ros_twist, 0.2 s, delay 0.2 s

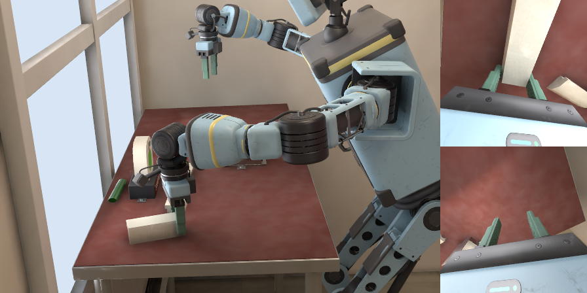R 478 -444 1066, 1 1 -100, -41 -91 -1, 56. L 548 392 902, -1 0 -100, 25 -97 0, 50. Base. Camera 419 1662 1556, 2 -94 -34, -100 0 -5

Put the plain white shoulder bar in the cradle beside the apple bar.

right_twist: {linear: {x: 0.000, y: 0.000, z: 0.000}, angular: {x: 0.00, y: 0.00, z: 0.00}}
right_gripper: {position: 0.056}
left_twist: {linear: {x: -0.114, y: -0.076, z: 0.125}, angular: {x: 0.01, y: -0.02, z: -0.08}}
left_gripper: {position: 0.039}
cmd_vel: {linear: {x: 0.000, y: 0.000}, angular: {z: 0.00}}
